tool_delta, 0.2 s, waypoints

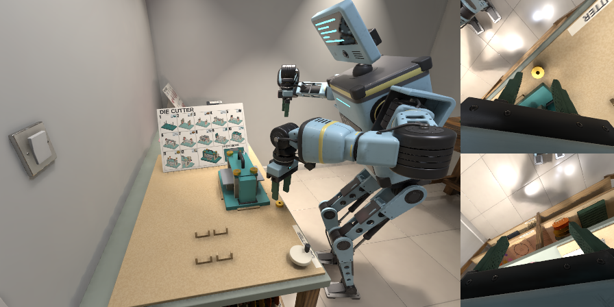R 294 317 1172, 0 100 0, -12 0 -99, 110. L 161 448 610, 0 100 0, -74 0 -68, 53. Base. Camera 1359, -1 43 90, 100 3 0

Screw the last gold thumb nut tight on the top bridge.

R500500500500500500500 L500502539 B500499500
